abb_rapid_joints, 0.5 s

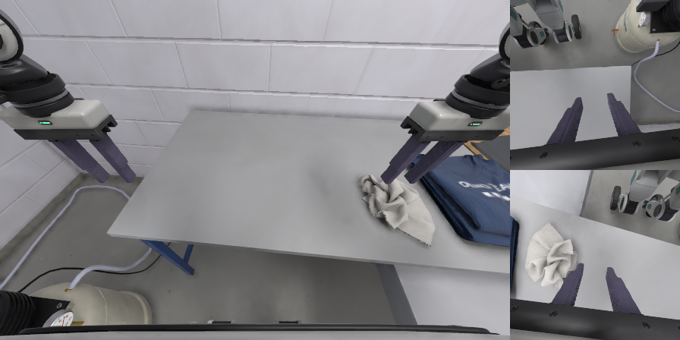R joints 106 69 -88 113 -78 103 -136, 393 -327 1031, 0 1 -100, -3 100 1, 45. L joints 114 66 -98 113 105 -99 47, 396 315 1032, -1 0 -100, -1 100 0, 50. Torso joints 359. Base. Head 0 48. Camera 149 0 1326, 67 0 -74, 0 -100 0
T_ROB_R: MoveAbsJ [105.9,68.8,-88.3,112.9,-77.7,102.7,-136.2], vmax, fine, tool0;
T_ROB_R: g_MoveTo 45.1;
T_ROB_L: MoveAbsJ [114.3,66.3,-98.5,112.8,104.5,-99.1,47.2], vmax, fine, tool0;
T_ROB_L: g_MoveTo 49.6;
Set_torso [358.6];
Set_base [0.0,0.0,0.0];
Set_head [-0.1,48.1];

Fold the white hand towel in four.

T_ROB_R: MoveAbsJ [105.9,68.6,-88.3,112.8,-77.7,102.8,-136.2], vmax, fine, tool0;
T_ROB_L: MoveAbsJ [114.3,66.7,-98.4,113.2,104.4,-99.1,47.2], vmax, fine, tool0;
Set_base [38.4,-4.2,-10.1];
Set_head [0.1,48.0];
